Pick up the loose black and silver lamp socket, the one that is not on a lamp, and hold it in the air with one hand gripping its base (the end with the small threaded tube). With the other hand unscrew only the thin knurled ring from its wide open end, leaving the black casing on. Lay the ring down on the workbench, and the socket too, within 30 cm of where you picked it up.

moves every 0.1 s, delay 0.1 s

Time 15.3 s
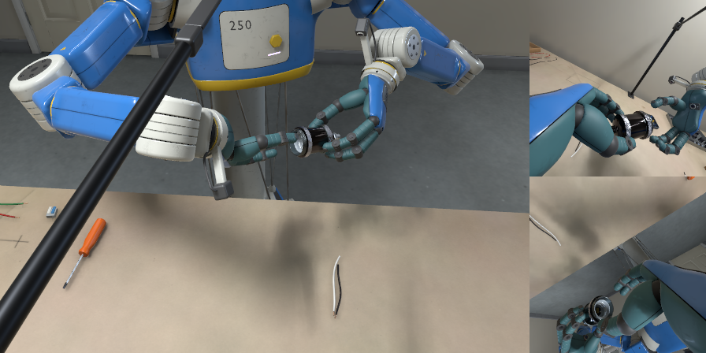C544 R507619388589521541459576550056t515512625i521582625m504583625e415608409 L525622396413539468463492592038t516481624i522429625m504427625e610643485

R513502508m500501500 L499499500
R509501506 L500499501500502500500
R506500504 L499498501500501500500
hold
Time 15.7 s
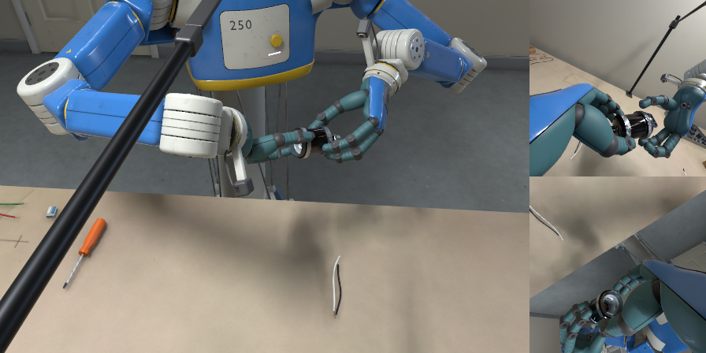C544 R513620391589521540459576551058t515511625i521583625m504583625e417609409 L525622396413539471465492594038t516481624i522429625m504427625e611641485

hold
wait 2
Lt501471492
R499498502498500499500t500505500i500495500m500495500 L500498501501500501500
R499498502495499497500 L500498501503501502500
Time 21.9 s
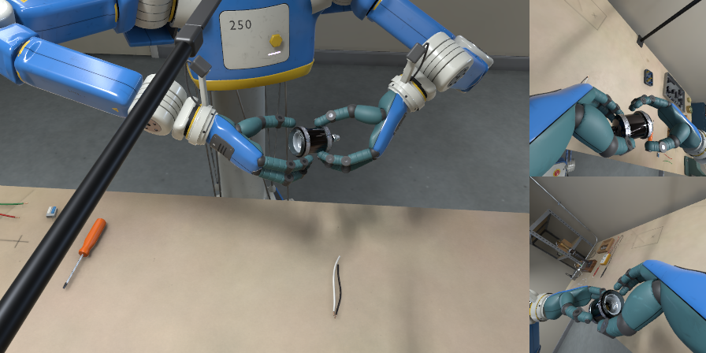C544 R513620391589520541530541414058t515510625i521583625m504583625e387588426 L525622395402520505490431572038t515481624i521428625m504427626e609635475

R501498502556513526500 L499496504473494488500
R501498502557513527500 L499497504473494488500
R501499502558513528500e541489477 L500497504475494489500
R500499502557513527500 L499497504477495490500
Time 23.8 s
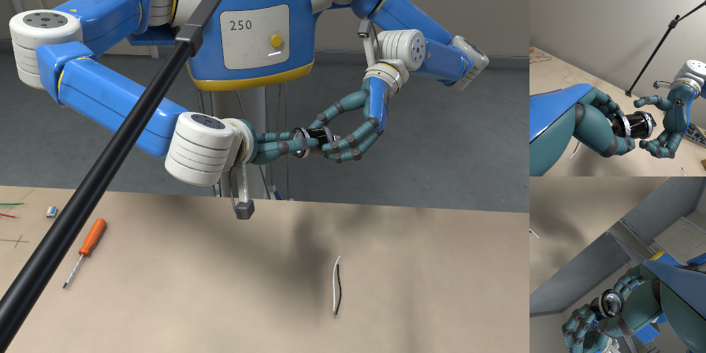C544 R513620391589521540456557569058t515510625i521583625m504583625e420588408 L525622396412539471466492594038t515481624i521429625m504427626e611640485

R499499501473494487500i500495500m500495500 L500499500510502504500
R499499501455490479500t500504500i500495500m500495500 L500499499514504507500
R499498502444487475500t500504500i500495500m500495500 L500499499519505509500
R498498502441487473500t500499500i500501500m499500500e457495520 L500499499524506511500
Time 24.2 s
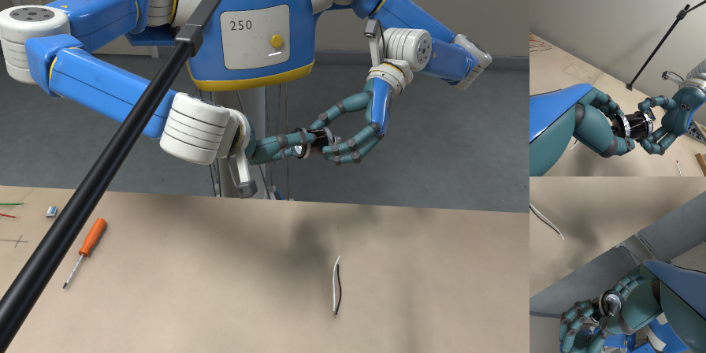C544 R514621391589520540462582543048t515515625i521578625m504578625e413586411 L525622395410538478469480593038t514481624i521429625m505427626e612638483

R498498501442487473500t501510498i500495499m500498499 L500499499527506512500
R499498500442487473500t501521496i499488498m500494498 L500500498527506512500
R499499500442487473500t502529493i499482496m500490497 L500501498527506513500
R499499501443487473500e468517520 L500501499527507513500
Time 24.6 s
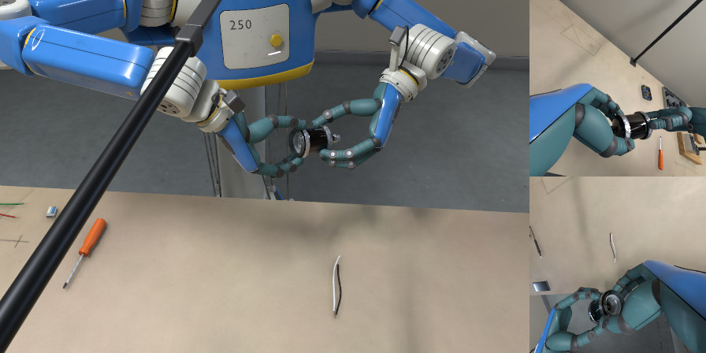C544 R513620391589521540495593464044t515517624i521576625m504576625e397586419 L525622395404528497482445582038t514481624i521428625m505427626e611634478

R499499501445487474500t502528493i500481496m501489497 L500501499527507512500
R499499501447488475500t502526494i500483497m501490498 L500500500525506511500
R500500501454489478500t502524494i499485497m501491498 L500501500522505510500t503471492m500512496
R501500501461491481500t501521496i499487498m500493499 L500501500518504509500
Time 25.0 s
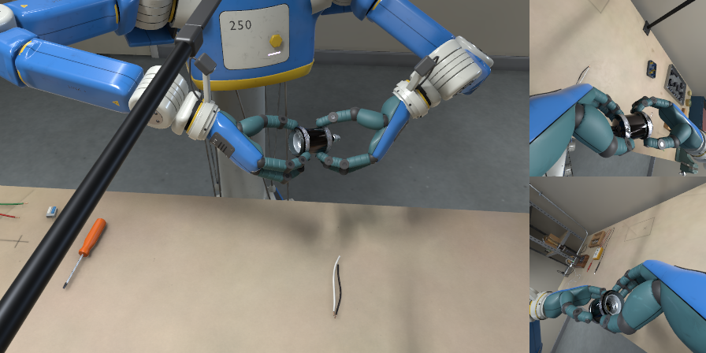C544 R513620391589521541531538413043t515517624i522575625m504575625e386594426 L525622395401510513499418557038t514481624i521429625m505427626e607634471

R501500500467492484500t501519497i499488498 L500501500516504508500
R501500501467492484500t501517497i499489498m500494499 L500500500516504507500
R500500500465492482500t501515498i499490499 L499500501517504508500
R499501500463491481500t501514498i499491499m501495499 L499500501518504508500
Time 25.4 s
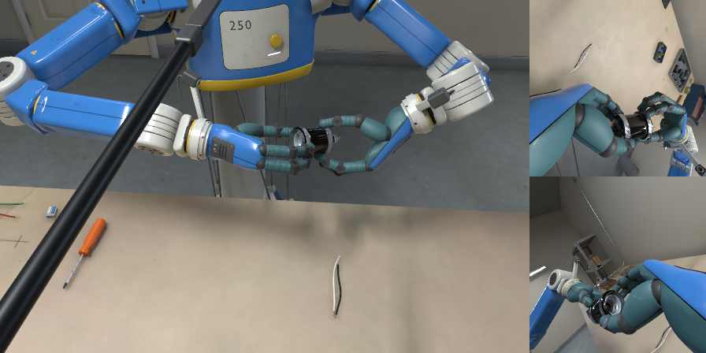C544 R513620391589523541545482412043t515517624i521576625m504576625e387626430 L525623395402495519512407535038t514481624i521429625m504427625e603634468

R499501500460490479500 L499501501520504509500
R500501500456489478500t501514498e575565518 L500501501521505510500
R501501501451488476500i500492499 L500502502523506512500
R501500501447487475500t500513498 L500502502524506512500
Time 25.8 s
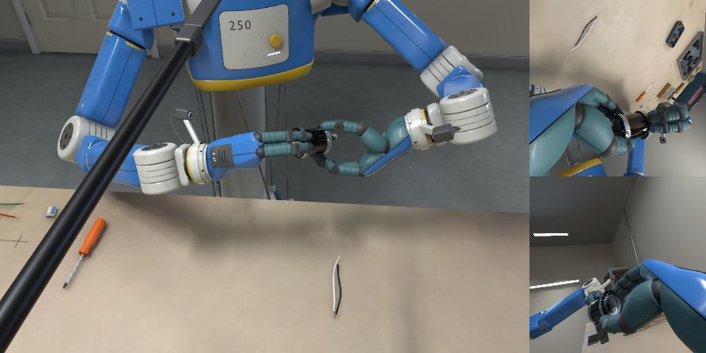C544 R513620391589522540542430443044t515517625i521576626m504576625e410662439 L525623395405478520524403508038t515481624i521428625m504427625e599636464

R500499501444485473500 L499502502526506512500
R500499502442485473500m500495499e552478466 L498501502524506511500
R500499502442485473500 L498500503521505510500
R500498502442486473500 L498500503516504508500
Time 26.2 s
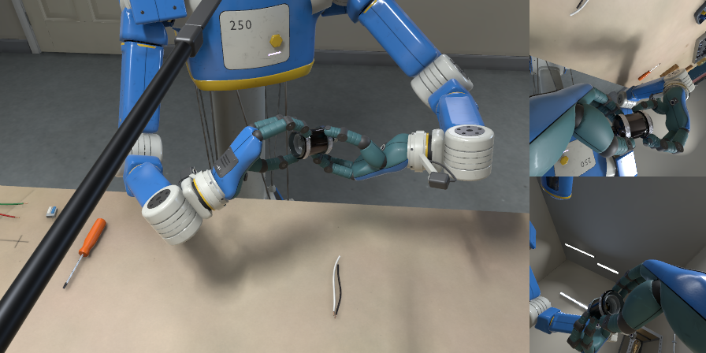C544 R513620390589521539517402515044t516517625i522576626m504576625e434663433 L525623395411457517538412474038t515481624i521428625m504427625e594639461

R500498502445486475500 L499499503511503505500
R500498502453488479500e516460471 L499498503506502503500
R499498502467491486500e502468478 Lt503471491
R499498502482495493500
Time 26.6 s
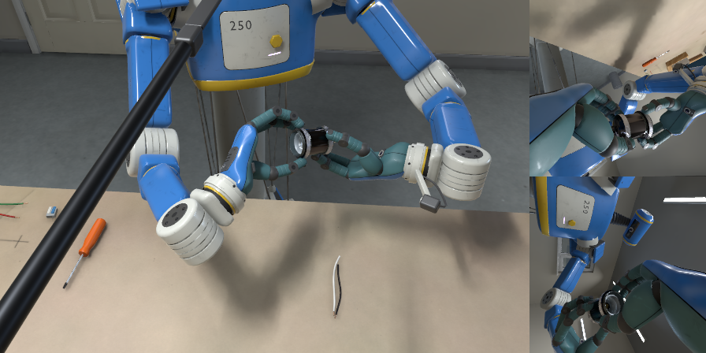C544 R513620391590520540480438576044t516517624i522576626m504576625e445649420 L525623395416447512544421457038t515481624i521429625m504427625e591641460

R498498501493498497500
R499498501
hold
Rt500512498
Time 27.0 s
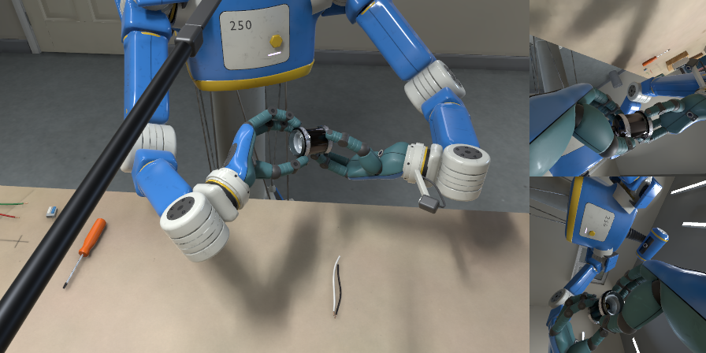C544 R513620391589520540473453584044t515517624i522576626m504576626e445644417 L525623395416447512544421457038t516481624i521428625m504427625e591641460

Rt500506499i500496499m500498499
R500498502501501501500t500499500i500501500m500501500
R500498502503501502500t500498500i500503500m500502500 L499499502499500499500
R499499502507502503500t500496500i500504500m500504500 L499499502497499498500
R499499501520505509500t500493500i500507500m500507500 L500498501492498496500
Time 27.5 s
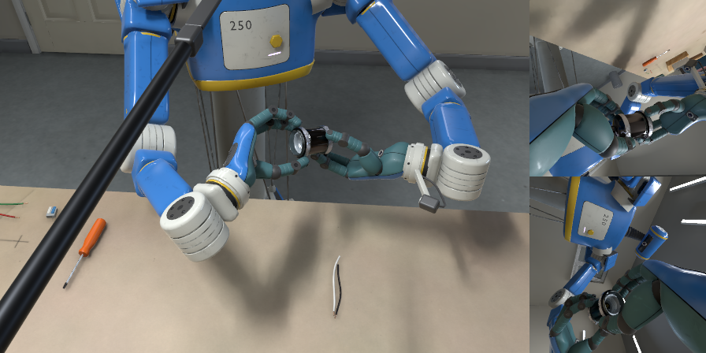C544 R513620391589521540474450583048t516515624i522578626m504578625e444645417 L525623395416447512543421458038t516481624i521428625m504427625e591641460

R499499501538509518500t500495500e483526517 L501497500487497494500
R499499501552512525500i499503500m500503500 L501495500482496492500
R499499502558513526500 L500495501477495490500
R498498502559514526500t500501500e459534535 L499494501474494488500
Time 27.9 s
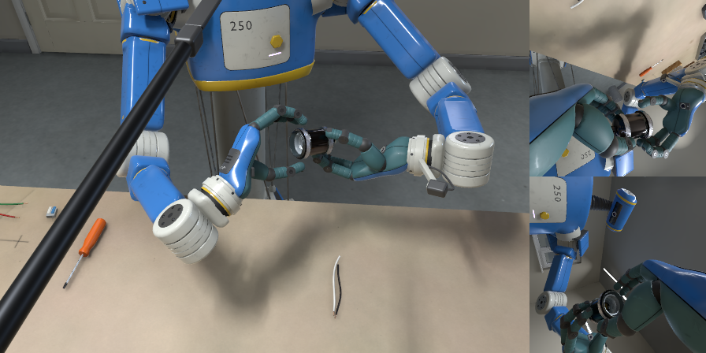C544 R513620390589522540500412547059t515510624i521584626m504584625e439654423 L525623395411457517538411475038t516481624i521428625m504427625e594639461

R499498502559514526500i500499500 L500494501473493487500
R499498502558514527500 L500494501472493487500
R499499502558514527500e432489516 L500495502472494487500
R499499501556514525500 L501495502473494488500
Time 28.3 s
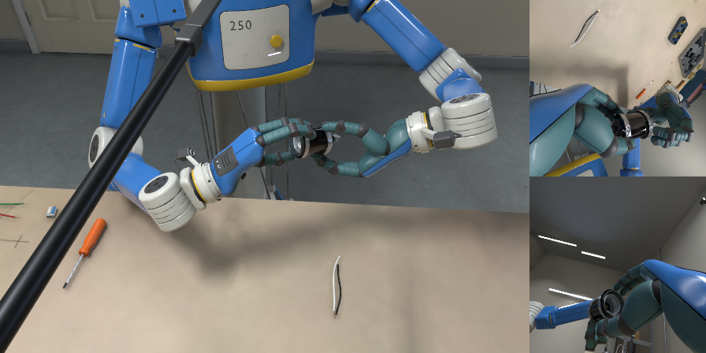C544 R513620391589522541536412469058t515511624i521583626m504584625e421664436 L525623395404480521523403513038t516481624i521428625m504427625e599636464

R500499502551513523500e424434487 L501495502476494489500
R501499502546511521500 L500496502478495490500t501471492
R500499501540510519500 L500496502481496492500
R499499500535509516500 L500497502484496493500
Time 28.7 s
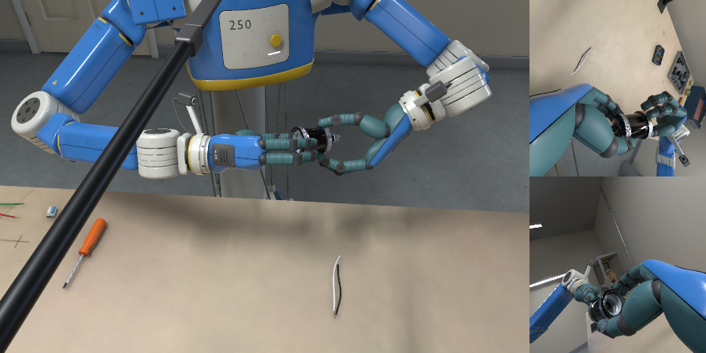C544 R513620391589521541546465419058t515511624i521583626m504584625e393642433 L525622395401501517507411545038t516481624i521428625m504427625e604634469

R499498500531508515500 L501497502486496494500
R499498501530507515500e499411490 L501496502486496494500
R499498501531507515500e507424494 L501496502485497493500
R499499501532508515500e510443497 L500497503485497493500e508497509
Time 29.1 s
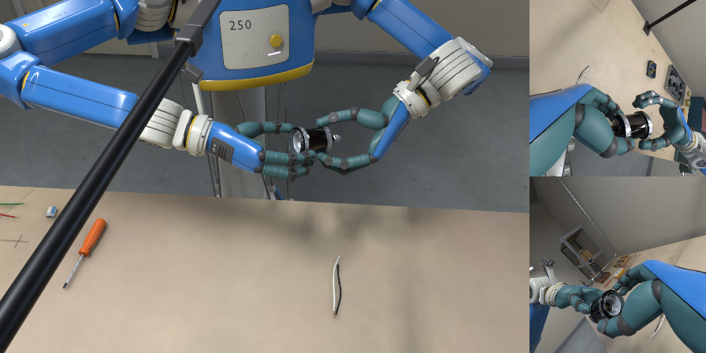C544 R513620391589521541539511409058t515511624i521583626m504584625e385603427 L525622395401513510496422562038t516481624i521428625m504427625e607634472

R499498501533508516500 L500497503484496493500
R500499501539509519500 L499497503481495492500
R500499500548512523500 L499496503477494489500
R501499501555513526500 L499496504474494488500
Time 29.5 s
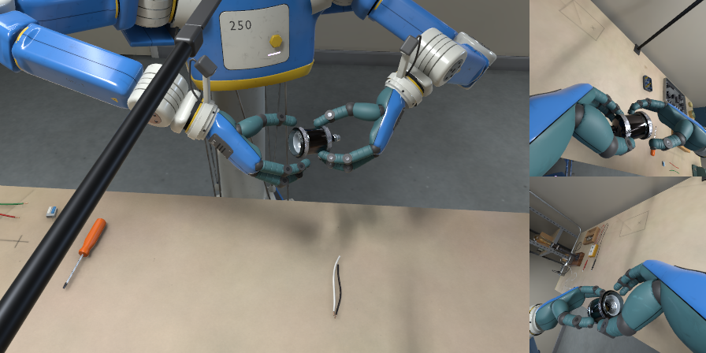C544 R513620391589520540521561423058t515511624i521583626m504584625e389584426 L525622395403525500485440578038t515481624i521428625m504427625e610633476

R501499502558513527500 L500497504473494488500
R501499502558513527500e540489478 L500498504475495489500
R500498502557513527500 L499498504477495490500
R501497502557513527500e544515474 L499497504481496492500
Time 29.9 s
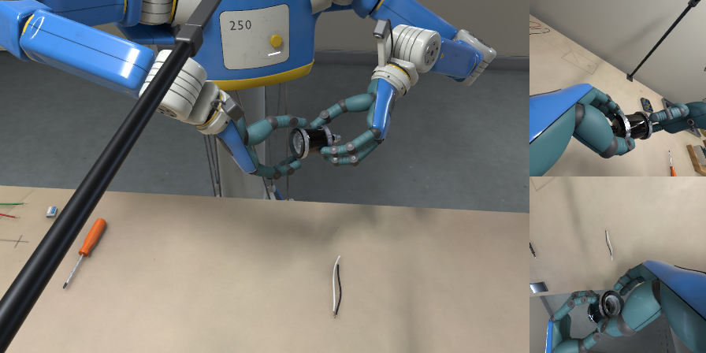C544 R513620390590520539483598490058t515511624i521583626m504584625e401578419 L525622396409537482471474592038t515481624i521429625m504427625e613635482

R500499502557512527500e541535474 L499498503486497494500
R499500502550510523500 L499498501492498496500
R499500501538508517500
R499499502523505510500
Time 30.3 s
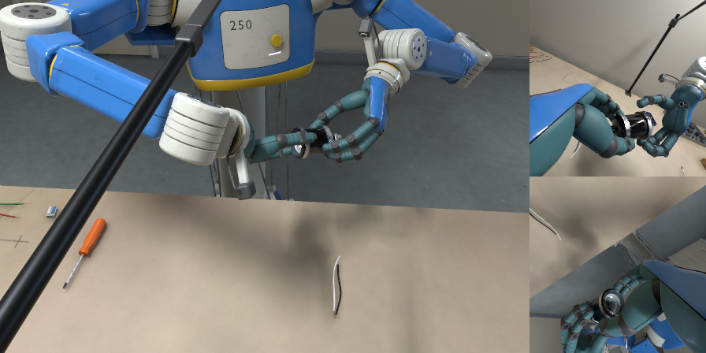C544 R513620390589521540458569558058t515511624i521583626m504584625e416586410 L525622396413540472466492594038t515481624i521429625m504427625e612638485

hold
hold
hold
R499499501500500500500
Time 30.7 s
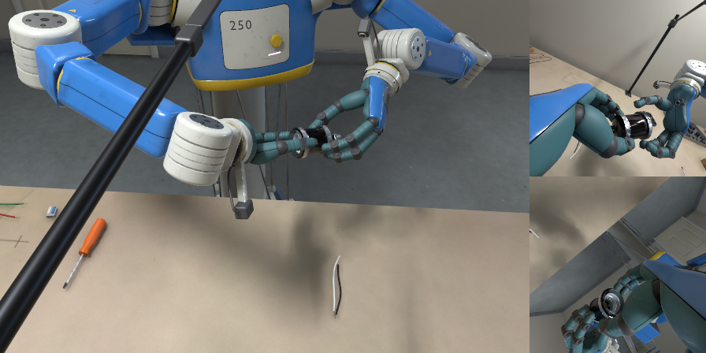C544 R513620391589520540456558569058t515511624i521583626m504584625e420588408 L525622396413540472466492594038t515481624i521429625m504427625e612638485

R499499500499500500500t500505500i500495500m500495500 L500499501
R500499501496499498500 L500499501502500501500
R500499502487497494500i500495500m500495500 L500499501505501503500
R499499502469493486500t500504500i500499500m500495500 L500498500510502505500
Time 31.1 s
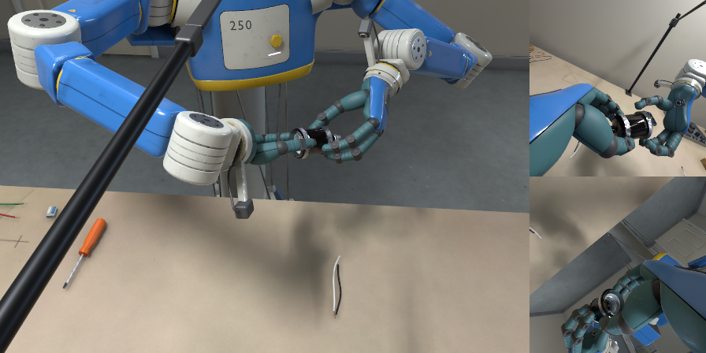C544 R513620391589520540456561566050t516514625i521580626m504579626e419588409 L525622396412539473466490594038t515481624i521429625m504427625e612638485

R499498501452490478500t500504500m500495500 L500499499516503507500
R498498501443487474500t500499500i500501500e459491518 L500499499521505509500
R498498501442487473500t500507499i500494499m500498499 L499499499524506511500
R499498501442486473500t501518497i500486498m500494498 L500499499526506513500
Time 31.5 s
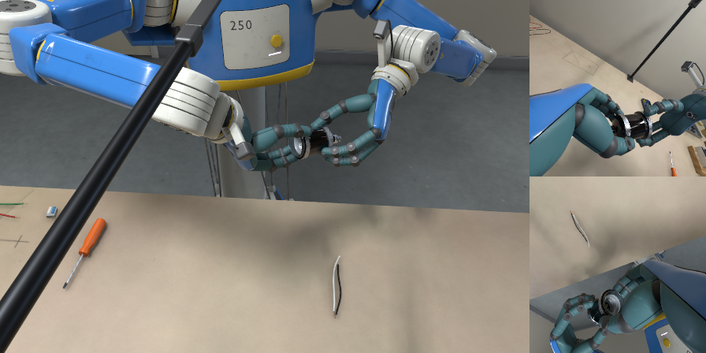C544 R513620391589521540473596510047t516515625i521579626m504576626e408585413 L525622395407535486473466590038t515481624i521429625m504427625e613635482

R499498500441487473500t502529493i500481496m500491497e461508522 L500500499528506513500
R499499500443487473500 L500501498527506513500
R499498501443487473500t502528493i499482496m501490497 L500501499527507513500
R499499501445487474500t502525494i499484497m501491498 L500501499526506512500
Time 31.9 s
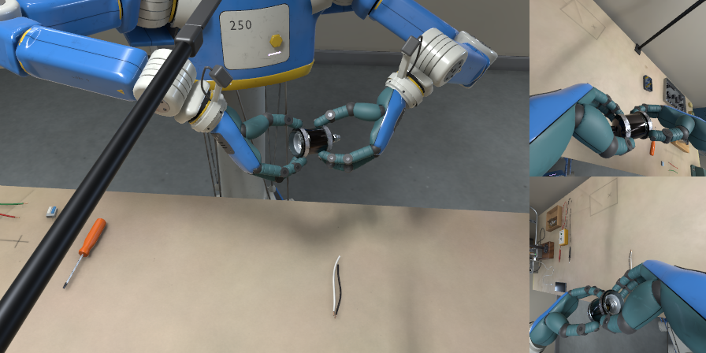C544 R513620391589521540512575435043t515518624i522576625m504575625e392587422 L525622395402520504489432572038t515481624i521428625m504427625e610633476

R500499501448488475500t502523495i499486497 L500501500525506512500
R500500501455489478500t502520496i499487498m500493499 L500501500522505510500
R501500501462491482500t502518497i499489498 L500501500518504509500
R501499501467492484500t501516497i499490498m500494499 L500500500515504507500
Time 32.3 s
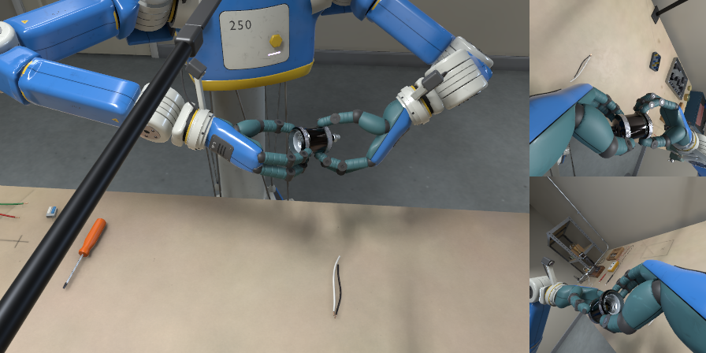C544 R513620391589521541539512409043t516518624i522576625m504575625e385601427 L525622395401502515505412547038t515481624i521429625m504427625e606633471

R501499501466492483500t501515498 L500500500516504508500
R500499501464491481500t501514498i499491499m500495499 L499500500517504508500
R499500500461491480500 L499501500519504509500
R500500500458490478500t501515497e572586525 L500502501520505510500
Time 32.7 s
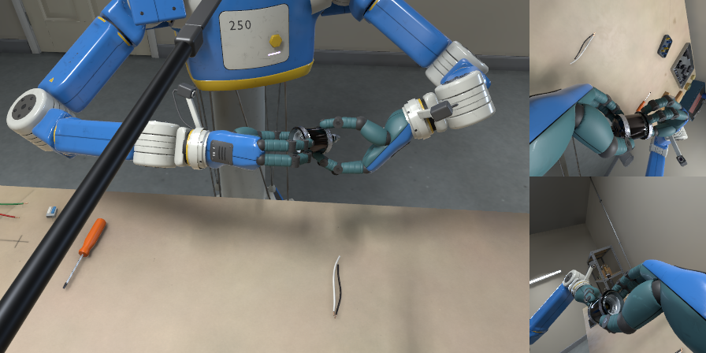C544 R513620391589522540546459421044t516517625i521576625m504575625e391640433 L525622395403488519517405525038t514481624i521429625m504427625e603634467

R501500500453488477500m501495499 L500502502522505511500
R501500501449487476500 L500502502524506511500
R500499501445487475500 L500501502526506512500
R500499502443486473500t500516497i499489498m500494498e558489473 L499501502525506512500
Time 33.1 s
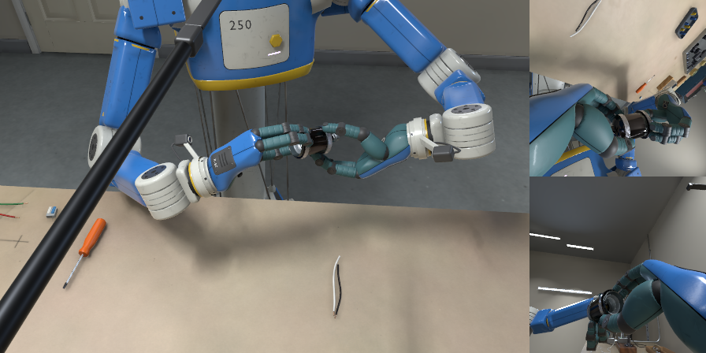C544 R513620390589521540534411471044t516517624i521577626m504576626e419666439 L525623395407468519531405493038t515481624i521428625m504427625e598636463

R500498502442486473500 L499501502523506511500t503471492
R500498501442486473500m500493498 L499500502519505509500
R500498501442486474500t501517497i500488498 L498499503515504507500
R499498502446487476500t501518497e524457466 L499499503510502504500
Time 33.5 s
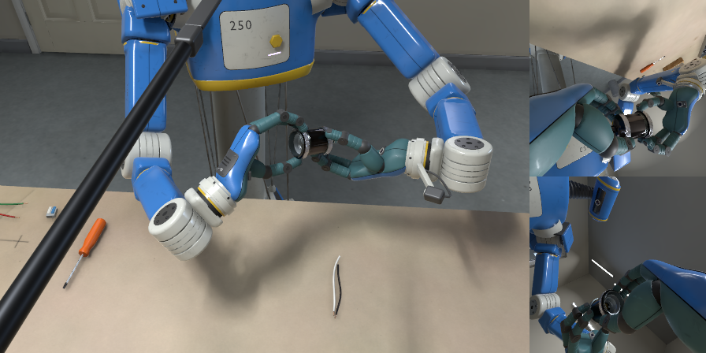C544 R513620390589520540498412548043t516517624i521576625m504575625e439659428 L525623395414451513542417463038t516481624i521428625m504427625e593639461

R499498502457490481500e509463474 L499499503
R499498502472494488500e499474482 L499498502501500501500
R498498502486497494500t501517497 L498498502
hold
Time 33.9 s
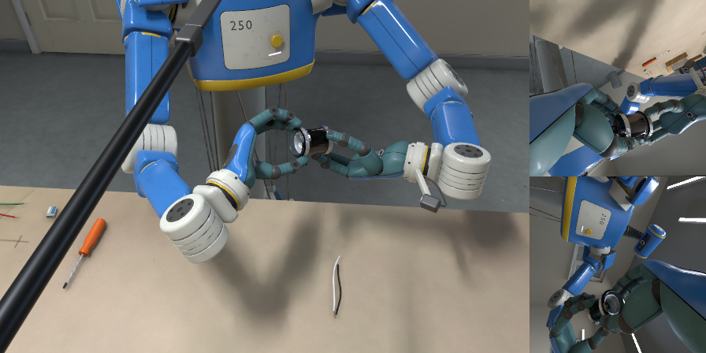C544 R513620390589520540474451583043t516518624i521576625m504575625e445645418 L525623395416447511544421457038t516481624i521428625m504427625e592641461

hold
hold
Rt500513498i499491499m501495499
R500498501501501501500t500505500i500497500m500498500
R500498501505501503500t500499500i500501500m500501500 L500498501498500499500
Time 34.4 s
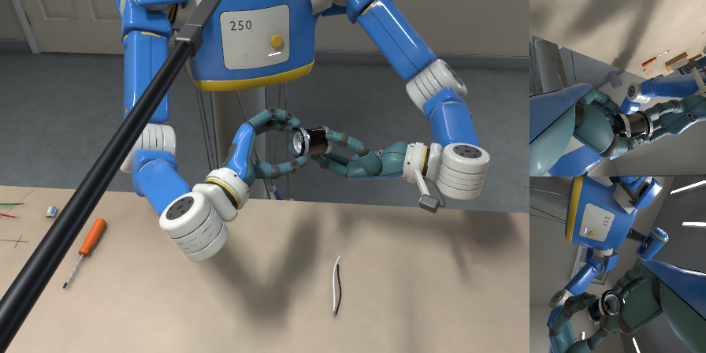C544 R513620390589520540473453584044t516517624i521576626m504576625e444644417 L525623395416447511544421457038t516481624i521428625m504427625e592641461

R500499501511503505500t500497500i500503500m500503500 L500498501495499497500
R500499502528507513500t500496500i500505500m500505500 L500497501490498495500
R499499502544511521500t500494500i500507500m500507500e479532522 L500497501485497493500
R498499502555513525500i500504500m500505500 L500495501480495491500
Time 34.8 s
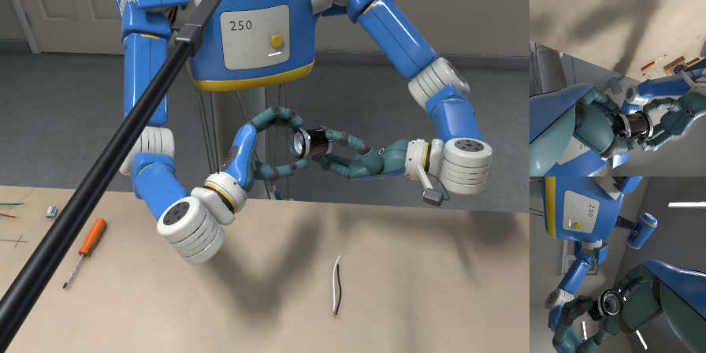C544 R513620390589521540485431570052t515513625i521581626m504580625e443648419 L525623395413452514541416465038t516481624i521428625m504427625e593640461

R498498501558514526500t500498500e462536534 L500495501476494489500
R498498502558514526500 L500494501474494488500
R499498502558513526500e448518530 L500494501473494487500
R499499502558514526500 L500494501472493487500
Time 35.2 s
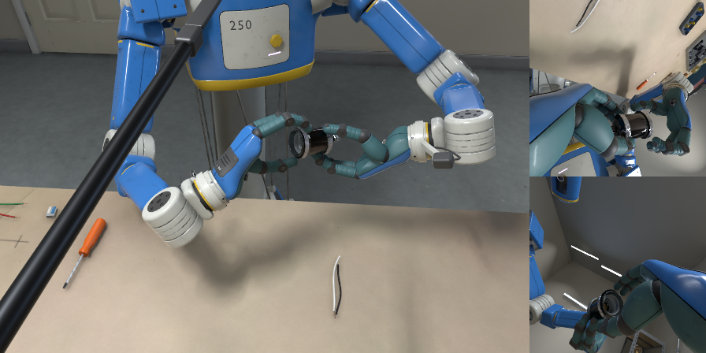C544 R513620390589522540524403500058t515510625i521584626m504583625e429661432 L525623395406471520529404497038t516481624i521428625m504427625e598637463

R499499501557514526500e429479510 L500495501473493488500
R499499502554513524500 L500496502474494489500
R500498502550512522500e427422482 L500496502476495489500
R501498502543511520500 L500496502479495490500
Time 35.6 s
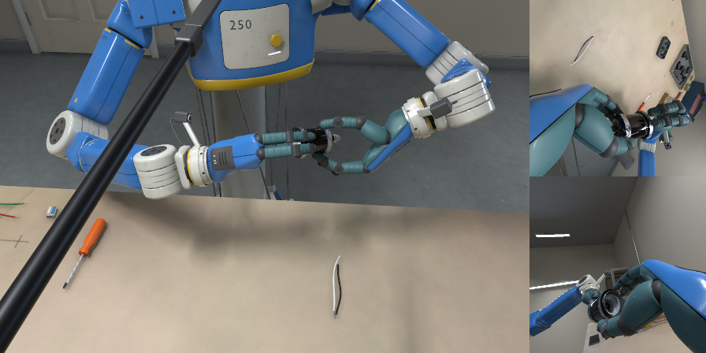C544 R513620391589521541545442432058t515510625i521584626m504584625e403655437 L525623395402493518513407534038t516481624i521428625m504427625e603634467

R500499500537510518500 L501495502482495492500
R500499500533508516500 L501497502485496494500
R499498500532508515500e494404486 L501497502486497494500
R499498500532508515500e503418492 L501497503486497493500
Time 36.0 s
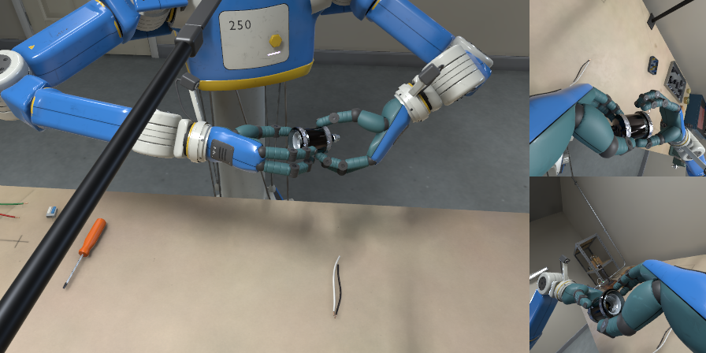C544 R513620391589521541543494410058t515510625i521584626m504584625e385616428 L525622395401508512500417556038t516481624i521428625m504427625e607633472

R499499501532508515500e507436496 L500496503485496493500
R499499501532508515500 L500496503484496493500t501471492
R499499501535508517500 L499497503483496493500
R500498500543510521500 L500497503479495491500
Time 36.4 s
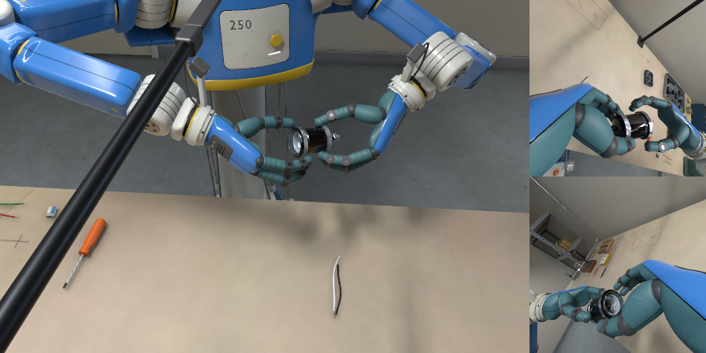C544 R513620391589520540530540413058t515510625i521584626m504584625e387589426 L525622395402519504490431572038t516481624i521429625m504427625e609633475

R501498501552512525500 L499497504475495489500
R501499501557514527500 L500497504473494487500
R501499502557513527500e538486479 L499497504474494488500
R500499502557513527500 L499497504476494489500
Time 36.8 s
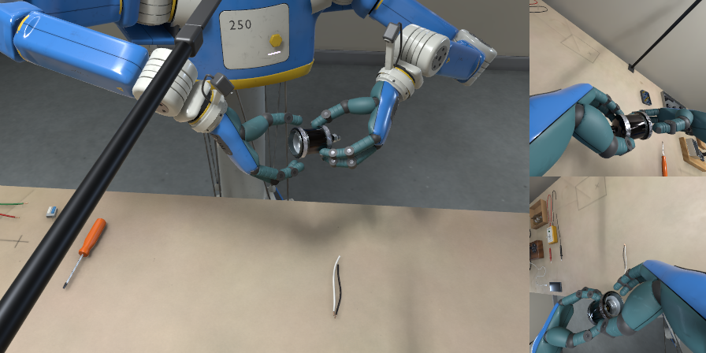C544 R513620390590520540497592461058t515510625i521584626m504584625e395580422 L525622396406533488475461589038t515481624i521429625m504427625e612634480

R500498502557513527500 L499497504479495491500
R500498502558513527500e544521474 L499498503484496493500
R500499502554512525500e538537476 L499498502489498495500
R499500502544509520500
